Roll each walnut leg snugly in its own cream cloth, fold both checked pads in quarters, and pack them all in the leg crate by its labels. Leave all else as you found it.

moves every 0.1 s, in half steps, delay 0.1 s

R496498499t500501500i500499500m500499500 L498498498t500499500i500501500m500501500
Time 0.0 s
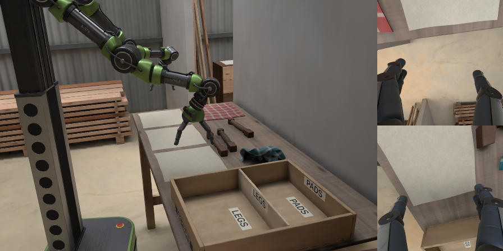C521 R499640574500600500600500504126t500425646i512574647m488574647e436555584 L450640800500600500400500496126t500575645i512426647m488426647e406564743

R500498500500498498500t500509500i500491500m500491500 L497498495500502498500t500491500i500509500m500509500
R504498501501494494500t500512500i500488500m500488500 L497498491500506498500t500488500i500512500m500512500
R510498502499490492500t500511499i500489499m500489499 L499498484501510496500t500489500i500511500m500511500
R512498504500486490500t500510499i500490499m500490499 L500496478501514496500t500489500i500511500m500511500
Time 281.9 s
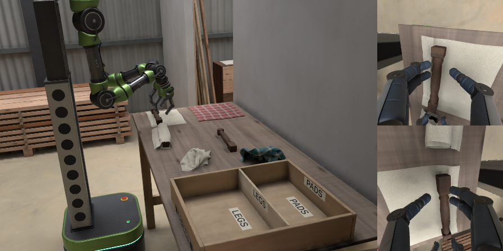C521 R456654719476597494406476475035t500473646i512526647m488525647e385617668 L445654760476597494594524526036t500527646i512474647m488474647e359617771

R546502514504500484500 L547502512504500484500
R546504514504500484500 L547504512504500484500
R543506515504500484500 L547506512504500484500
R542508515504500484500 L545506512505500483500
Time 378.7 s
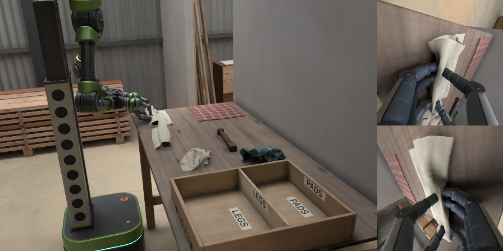C521 R434664728566571524429569491008t500487644i512512646m488511645e379610631 L428664755570571508568430523006t500513644i512490645m488491645e322606805

Rt500490500m500510500 Lt500512501
Lt500504500i500490501m500495500
Ri500508501m500503500 Li500490501m500495500
Ri500508501 L498504499t500499500i500490501
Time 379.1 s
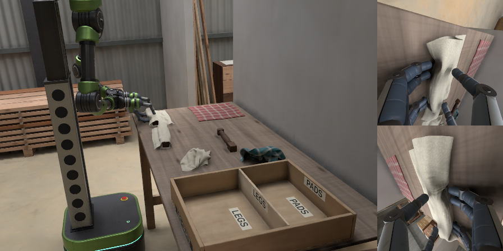C521 R435664728566571523428569491041t500469645i512525646m488528646e379610632 L429664755569572508569431523041t500532646i512476646m488473647e322606804

Ri500509500m500503500 L498504499i500489501m500495500
Ri500510501 Li500488501m500495500
R498500499i500511501m500503501 L498502499i500487502
Rm500503501 Li500487502m500495501
R498498499i500511502m500503501 L498500499i500486502m500495501
R499498497i500511501 L498500499
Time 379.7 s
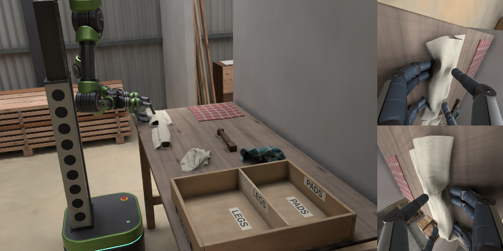C521 R435664728566571523428569491043t500469645i512527646m488530647e379610632 L429664755569572509569431523042t500531646i512474646m488470646e322606804

R501496498i500511501 L498498499i500486502
R501496498i500511501m500501500 L498498499
R498494499i500510502m500499500 L498496499i500487501
R498494499501500503500 L498496499499500502500i500487501m500501500
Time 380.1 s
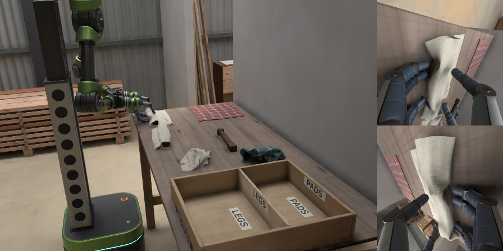C521 R435663728566571523428569491046t500469645i512531646m488532647e379610631 L429663755569572509569431523045t500531646i512470647m488467647e322606804

R500492500498498510500 L500494500496500509500m500503500
R503490499497498518500i500505501 L501492503495500517500i500490501
R506488500493498527500i500503500 L503488503493502527500i500493501
R508486501494496532500i500498499 L506486502492504531500
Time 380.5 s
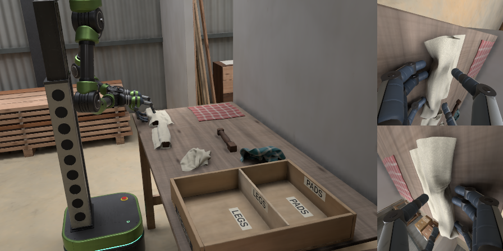C521 R435662728561576522424564489048t500469645i512537648m488531647e377610630 L429662755565576507573436524048t500531646i512463647m488469647e320605803

R510486502493496534500i500494499 L508484501491504533500i500499500
R510486502492496536500i500493499 L511484500490504535500i500507499
R511490504492496536500 L513486501491504537500i500509499
R511492504491496537500 L512490503491504537500i500508499
